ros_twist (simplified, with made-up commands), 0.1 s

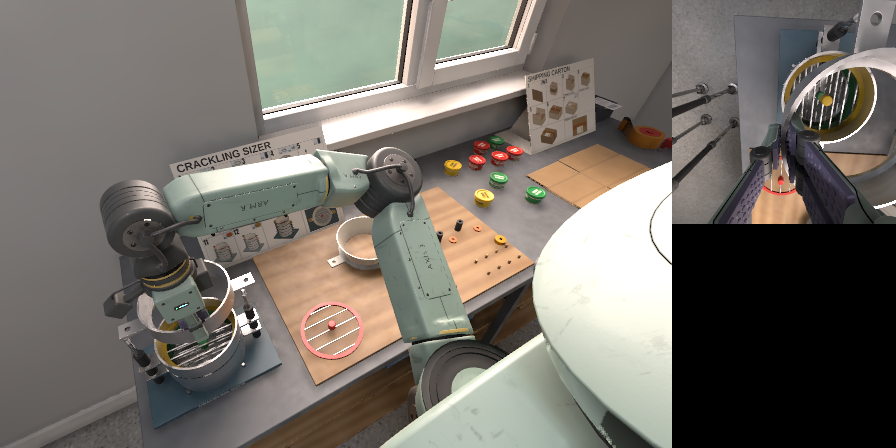R 542 267 225, -1 -1 -100, 100 5 -1, 6. Base. Camera 181 211 736, 64 -35 -69, -48 -88 0

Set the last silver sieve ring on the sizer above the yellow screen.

twist: {linear: {x: -0.003, y: 0.025, z: -0.017}, angular: {x: 0.00, y: 0.00, z: 0.00}}
gripper: {position: 0.000}
cmd_vel: {linear: {x: 0.000, y: 0.000}, angular: {z: 0.00}}
